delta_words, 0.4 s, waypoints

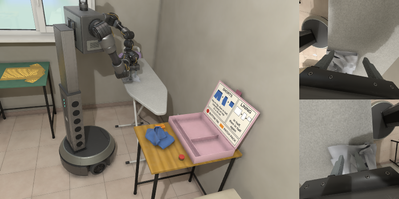R -75 923 1872, 0 100 1, -95 0 -30, 33. L -120 871 2021, 9 99 -12, 95 -5 30, 88. Base. Camera 1049, 5 53 85, 100 -9 0

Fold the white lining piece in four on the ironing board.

R left 1 down 32 near 1 open 8 L right 0 tipaway 0 B500500500
